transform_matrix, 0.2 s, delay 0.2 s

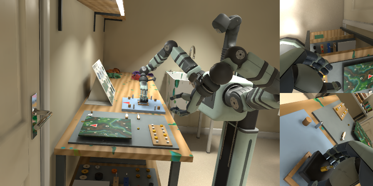R 351 -443 65, 0 0 -100, 19 98 0, 51, tips 12 8 104, 18 71 105, 3 71 105, -11 71 102. L 468 340 266, 57 -79 -24, 14 -19 97, 25, tips 12 -20 105, 18 -58 105, 3 -58 106, -10 -58 102. Base. Camera 801 1103 500, -25 -94 -24, -97 24 9
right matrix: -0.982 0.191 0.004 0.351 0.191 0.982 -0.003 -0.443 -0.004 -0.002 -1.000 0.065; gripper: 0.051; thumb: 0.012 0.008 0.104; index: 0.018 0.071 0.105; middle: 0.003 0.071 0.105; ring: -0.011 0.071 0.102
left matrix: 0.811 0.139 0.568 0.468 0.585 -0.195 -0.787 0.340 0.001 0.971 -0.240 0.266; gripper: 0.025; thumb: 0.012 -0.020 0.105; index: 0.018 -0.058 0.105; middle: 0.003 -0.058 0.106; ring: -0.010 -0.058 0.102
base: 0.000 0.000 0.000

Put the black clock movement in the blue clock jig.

right matrix: -0.981 0.191 0.006 0.352 0.191 0.981 -0.006 -0.444 -0.007 -0.005 -1.000 0.061; gripper: 0.036; thumb: 0.012 0.026 0.102; index: 0.017 0.060 0.104; middle: 0.003 0.064 0.104; ring: -0.011 0.068 0.102
left matrix: 0.811 0.139 0.568 0.468 0.585 -0.194 -0.787 0.340 0.000 0.971 -0.239 0.266; thumb: 0.012 -0.021 0.105; middle: 0.004 -0.059 0.105
